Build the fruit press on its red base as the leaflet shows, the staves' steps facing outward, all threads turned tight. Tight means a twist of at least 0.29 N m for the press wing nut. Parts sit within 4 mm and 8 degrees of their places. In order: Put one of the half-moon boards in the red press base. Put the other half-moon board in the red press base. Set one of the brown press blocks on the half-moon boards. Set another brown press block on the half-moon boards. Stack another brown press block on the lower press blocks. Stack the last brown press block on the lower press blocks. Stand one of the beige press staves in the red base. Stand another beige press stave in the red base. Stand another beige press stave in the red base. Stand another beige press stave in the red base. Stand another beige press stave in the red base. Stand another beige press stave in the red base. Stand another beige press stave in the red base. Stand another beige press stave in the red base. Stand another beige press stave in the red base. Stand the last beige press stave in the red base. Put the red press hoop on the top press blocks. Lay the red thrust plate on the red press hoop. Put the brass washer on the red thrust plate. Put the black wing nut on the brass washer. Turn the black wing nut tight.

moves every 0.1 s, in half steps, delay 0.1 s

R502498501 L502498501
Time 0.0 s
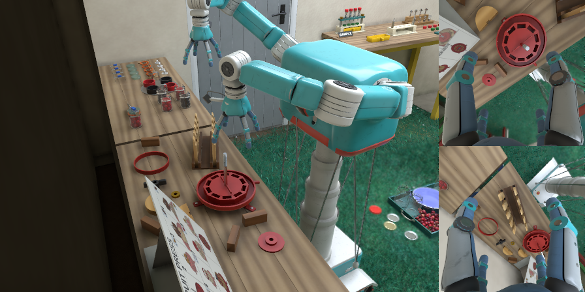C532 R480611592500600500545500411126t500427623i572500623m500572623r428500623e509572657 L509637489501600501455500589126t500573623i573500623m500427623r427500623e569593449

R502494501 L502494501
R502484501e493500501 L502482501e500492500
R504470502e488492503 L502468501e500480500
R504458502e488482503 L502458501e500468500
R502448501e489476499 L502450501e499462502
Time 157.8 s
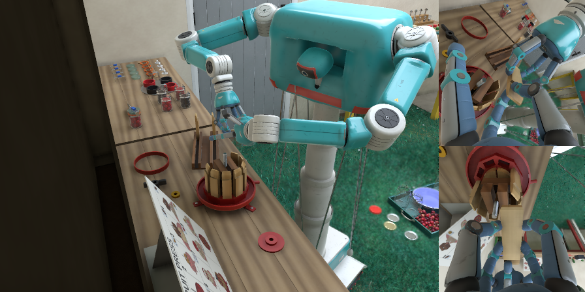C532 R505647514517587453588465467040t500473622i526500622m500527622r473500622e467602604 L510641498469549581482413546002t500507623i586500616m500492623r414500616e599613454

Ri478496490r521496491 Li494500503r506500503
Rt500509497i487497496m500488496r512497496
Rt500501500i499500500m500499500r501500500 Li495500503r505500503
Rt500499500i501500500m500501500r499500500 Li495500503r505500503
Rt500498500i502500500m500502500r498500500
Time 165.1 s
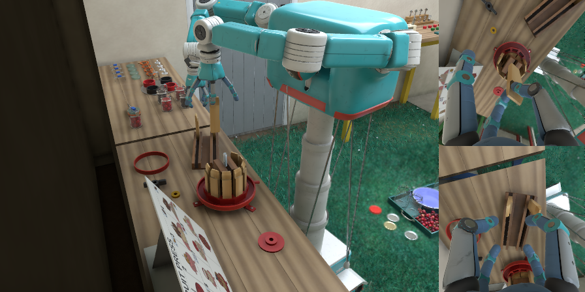C532 R471659597500600500580500440060t500464623i537500623m500537623r463500623e485580662 L491618510500600500485500599002t500507623i576500622m500492623r424500622e549566466

L502462501
L504474506500502500500
L507504512500504500500t500484490i501500499m500524483r499500499
L512540521500506500500
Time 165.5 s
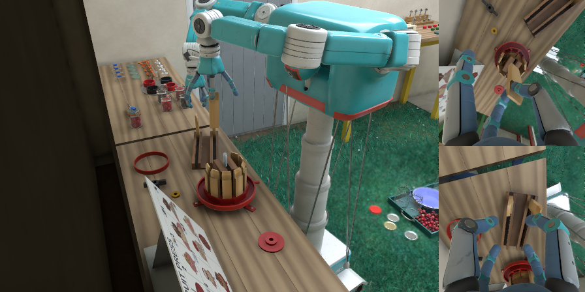C532 R471659596500600500580500440060t500464623i537500623m500537623r463500623e485580662 L491614510500600500485500599002t500507623i576500622m500492623r424500622e549563467

L514574527500508500500
L514594531500508500500i499500500r501500500
L516602532500508500500
L516604528500508500500
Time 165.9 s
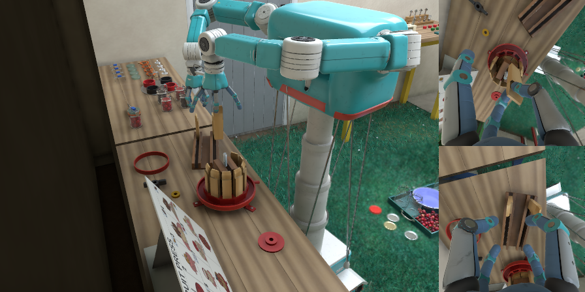C532 R471659596500600500580500440060t500464623i537500623m500537623r463500623e485580662 L494631516500600500491500600002t500508623i576500622m500492623r424500622e548571468

L512606521500506500500
L507604512499504502500
L503600508
L503576504500502500500
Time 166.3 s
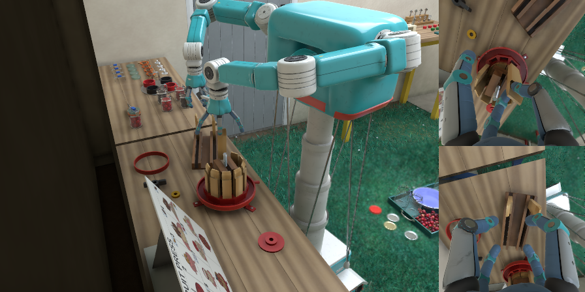C532 R471659596500600500580500440060t500464623i537500623m500537623r463500623e485580662 L496652520500600500495500600002t500508623i575500622m500492623r425500622e547584470

L502552501
L502524501
hold
hold
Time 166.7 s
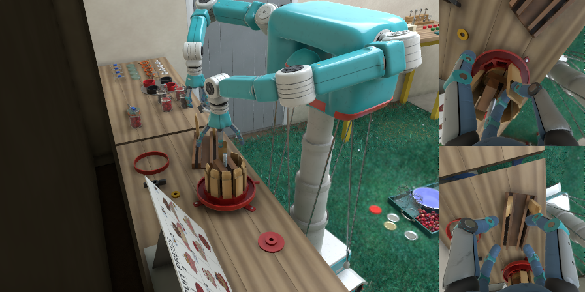C532 R471659596500600500580500440060t500464623i537500623m500537623r463500623e485580662 L496664521500600500496500600002t500508623i575500622m500492623r425500622e547591473

L506506492
L510516485499500497500
L508516488
L504510497
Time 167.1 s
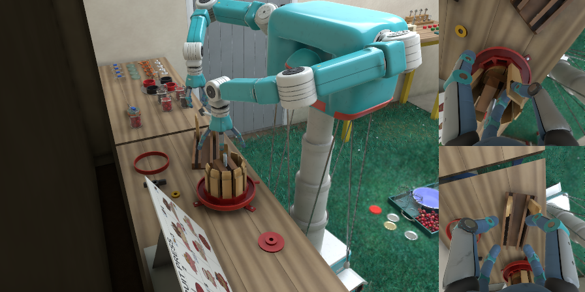C532 R471659596500600500580500440060t500464623i537500623m500537623r463500623e485580662 L498667518501600499496501600002t500508623i575500622m500492623r425500622e548592471

L501510503
L501510503
hold
hold
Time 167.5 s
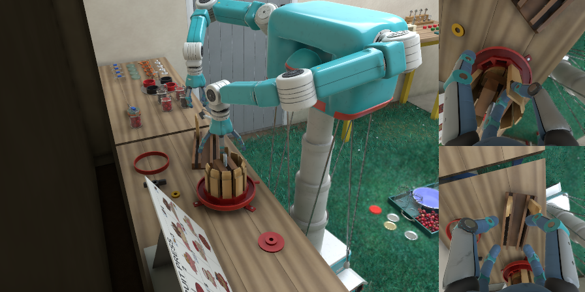C532 R471659596500600500580500440060t500464623i537500623m500537623r463500623e485580662 L498669519501600499496501600002t500508623i575500622m500492623r425500622e548594472

L502498501
hold
Rt500499500i501500500
Rt500494502i508500501m500505502r491500502
Rt500485503i525500501m500517503r475500502
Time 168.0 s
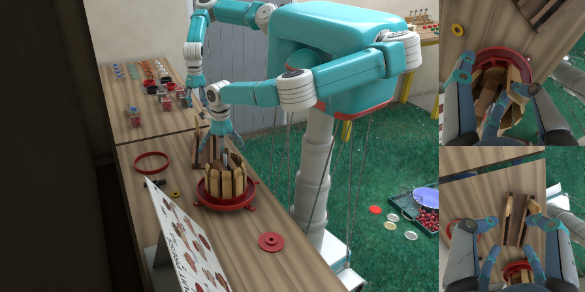C532 R471659596500600500580500440060t500463623i537500623m500537623r463500623e485580662 L498670519501600499496501600002t500508623i575500622m500492623r425500622e548594472

Rt500474503i546500494m500528502r459500497
Rt500471499i552500485m500530498r451500486
Ri537500484m500522497r467500487
Rt500487497i515500491
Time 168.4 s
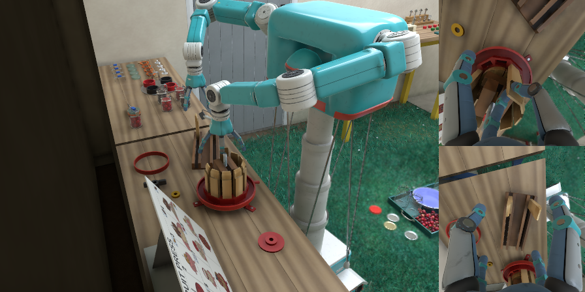C532 R471659596500600500580500440115t500435625i584500618m500564625r419500619e485580662 L498670519501600499496501600002t500508623i575500622m500492623r425500622e548594472

Rt500494498i505500495r490500492
Ri506500495r494500495
R502498501500496500500t500505500i507500494m500496500r494500496 L502500501t500488493m500518488
R501500503500478500500t500513500m500488500 L502512501t500496498m500507497
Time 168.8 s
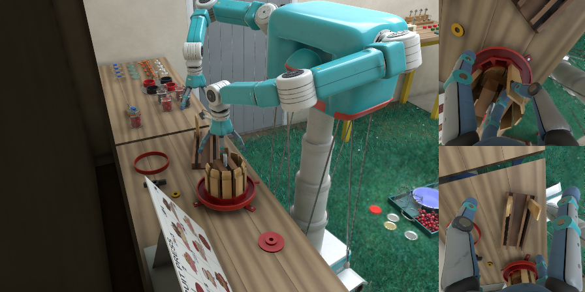C532 R471659596500600500580500440126t500427623i592500612m500572623r407500610e485580662 L498670519501600499496501600002t500508623i575500622m500492623r425500622e548594472

R500502504500454500500t500513500 L502522501t500501500m500499500
R500504504499430502500t500511499i501500499m500490499 L502516501t500502500m500498500
R499506506499412502500t500507500m500490500 L502502501t500503499m500497499
R499506506499400502500t500505500m500489500 L502488501t500504499m500496499
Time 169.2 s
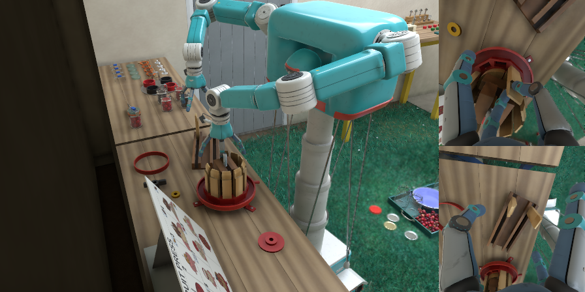C532 R471660597500600500597500477104t500442623i596500608m500559623r404500608e486580663 L498673519501600499496501600006t500510623i575500622m500490623r425500622e548596473

R499506506500398500500t500505500m500488500 L500472500
R499508506500396500500t500505500m500489500 L500450500t500502500i507500497r493500497
R499508506499396502500t500507500m500489500 L505438498i512500494m500498501r488500494
R498508508499398502500t500508500m500488500 L522448482t500501501i512500493r488500493
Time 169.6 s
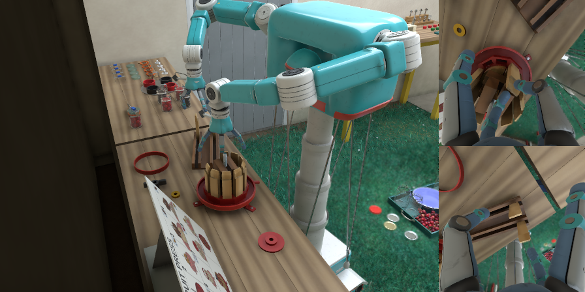C532 R470662598500600500586500550085t500448623i596500608m500546623r404500609e486580663 L498666518501600499496501600013t500513622i578500621m500487622r422500621e548593471

R498506508499396502500t500508500m500488500e501494498 L543466461i511500493r489500493
R499506506500396500500t500508500m500488500e499492497 L565482438i510500493r490500493
R499506506500396500500t500508500m500487500 L582494422i509500493r491500493
R499508506499398502500t500511500m500487500 L589498416
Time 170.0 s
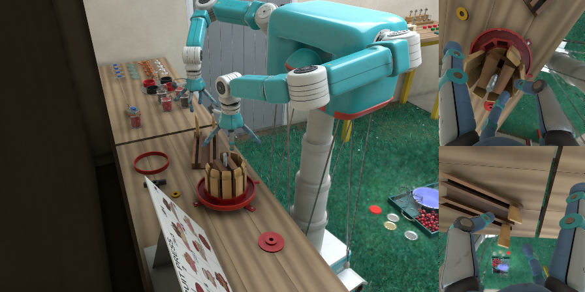C532 R470664600500600500536500593065t500456623i596500608m500535624r404500609e486580663 L506660510501600499496501600015t500514623i590500614m500486623r410500614e552587459

R499506506497398501500t500512500m500487500 L588496418500500500500
R498506508500398500500t500512500m500488500 L590498419i503500497r497500497
R498508508500396500500t500512500m500493499 L591498417
R499508506499396502500t500512500m500494499 L589498416i503500497r497500497
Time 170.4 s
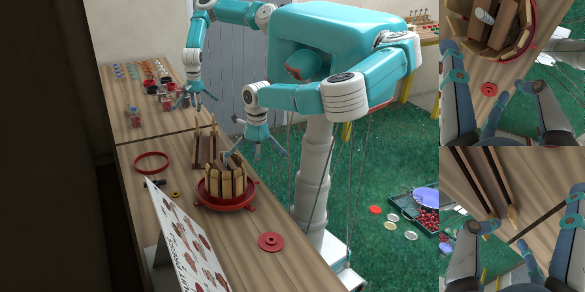C532 R469666601500600500453500588035t500471623i596500608m500519624r404500609e486580663 L527660490500600499496501600015t500514623i593500611m500486623r407500611e568584438

R499508506499398502500t500512500 L589498416500500500500i503500497r497500497
R499506506499400502500t500504498i499500501m500490496e497494496 L589498416e559490466
R499506506500404500500t500503500i499500500m500499500 L589496416e615478451
R497504505500424500500t500505498i499500501m500494497 L587496416e627480457
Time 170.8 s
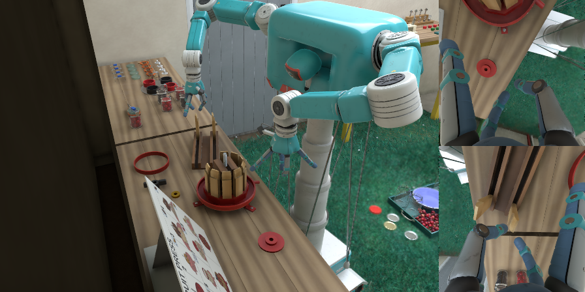C532 R469668602500600500405500532017t500482623i596500609m500513622r404500609e486580663 L546660472501600498496502600015t500514623i593500611m500486623r407500611e588580424

R501502503500446500500t500512495i496500503m500487493r503500502 L585498421502500501500
R502498501499470502500t500501500i501500499m500501501r500500499 L567496439
R499498502t500503499i498500501m500495498r501500501 L546496460
Rt500495504i503500498m500510505r498500498 L521498479
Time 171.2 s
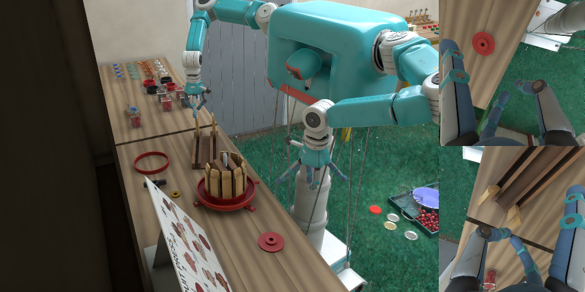C532 R469669603500600500400500498005t500488620i594500610m500507619r406500610e486579662 L562659456499600500496500600015t500514623i593500611m500486623r407500611e613576417

L508498493
Rt500497502
R502498501
R502500501r498500498
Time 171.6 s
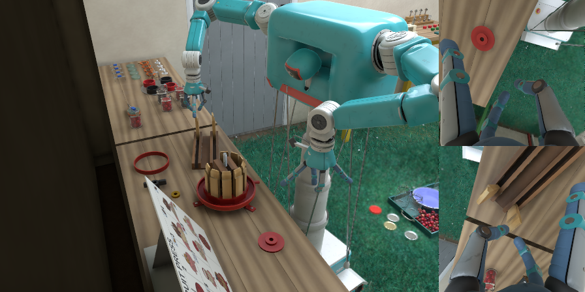C532 R468669603500600500400500498016t500485623i597500608m500514623r407500611e486579663 L564660454500600500496500600015t500514623i593500611m500486623r407500611e618575417

R503518499r498500498 L500498500
R501536498r498500498
R500538500
R500528500500502500500r496500496
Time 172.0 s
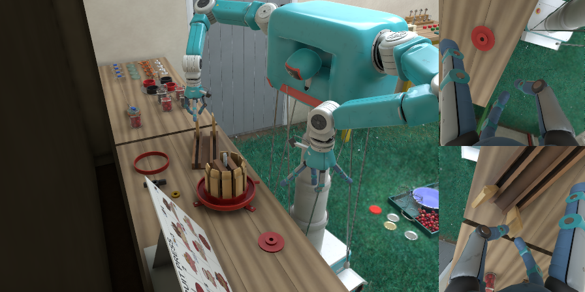C532 R468675603500600500400500498017t500485623i597500608m500515623r408500612e485582662 L564660454500600500496500600015t500514623i593500611m500486623r407500611e618575417

R502514501
hold
hold
hold
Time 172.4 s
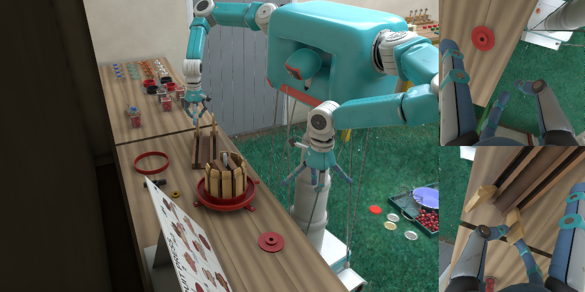C532 R468678603500600500400500499017t500485623i597500608m500515623r408500612e484584661 L564660454500600500496500600015t500514623i593500611m500486623r407500611e618575417

hold
hold
hold
Rt500505500m500495500
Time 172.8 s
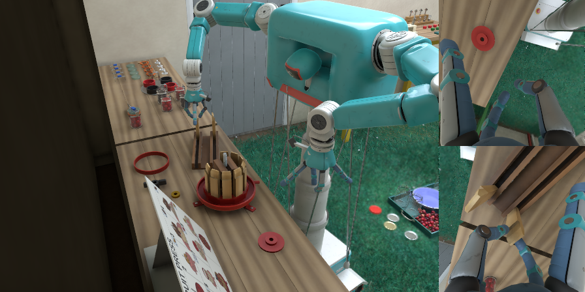C532 R468678603500600500400500499017t500485623i597500608m500515623r408500612e484584661 L564660454500600500496500600015t500514623i593500611m500486623r407500611e617575417

hold
Rt500505500m500495500
Rt500505500m500494500
Rt500505500m500495500
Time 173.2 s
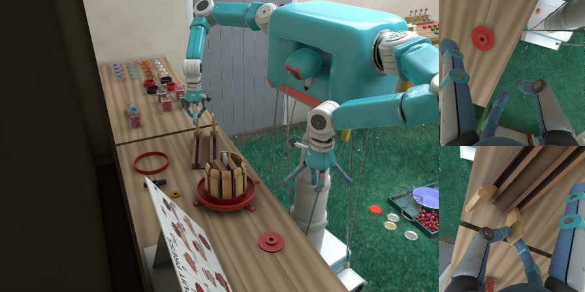C532 R468678603500600500400500499008t500490623i597500608m500511623r408500612e484584661 L564660454500600500496500600015t500514623i593500611m500486623r407500611e617575417

hold
Rt500505497i499500501m500491495r496500497
Rt500511492i497500503m500482488r499500499
Rt500516488i495500504m500475481r502500502
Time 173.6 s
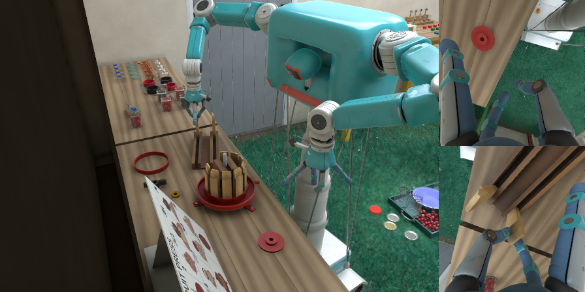C532 R468678603500600500400500499004t500491624i596500608m500509624r407500611e484584661 L564660454500600500496500600015t500514623i593500611m500486623r407500611e617575417

Ri494500505r506500504
R500490500t500517489i494500505m500477483r505500504
R500466500i495500504m500477484r505500504
R502442496500504500500i495500504r506500504
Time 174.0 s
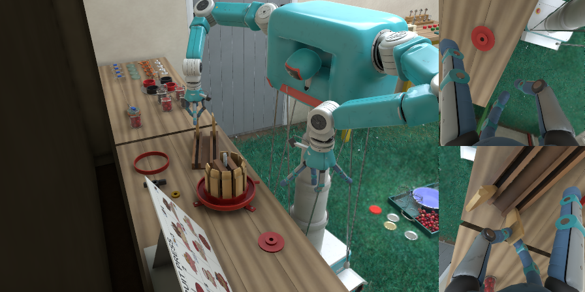C532 R468676603500600500400500499002t500492623i590500614m500507623r411500615e484584661 L564660454500600500496500600015t500514623i593500611m500486623r407500611e617575417

R503436484500518500500
R503442461500538500500
R508466433501566498500i498500502r503500502
R510488410501590498500r504500502
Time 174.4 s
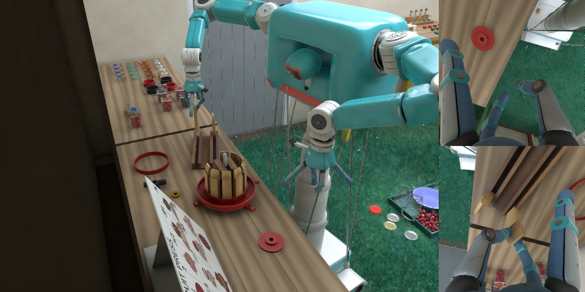C532 R469665599500600500401500513002t500492623i586500617m500507623r417500618e484579661 L564659454500600500496500600015t500514623i593500611m500486623r407500611e617575417

R509496398501602498500
R510496396500604500500i499500501r502500501
R512496397500606500500i498500501r502500501e465542412
R512498397500604500500
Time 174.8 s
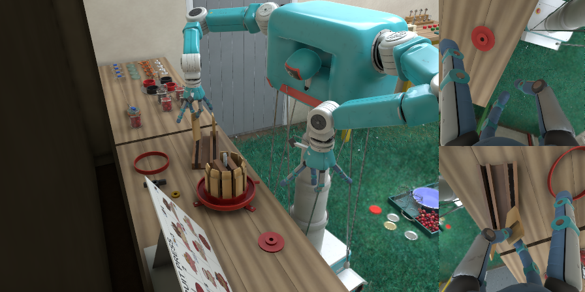C532 R471664575500600500442500581002t500492623i585500618m500507623r420500620e476589646 L563660454500600500496500600015t500514623i593500611m500486623r407500611e617575417

R512498397502606501500
R510496396502606501500i498500501r502500501
R510496396500606500500
R512496397500606500500i497500501
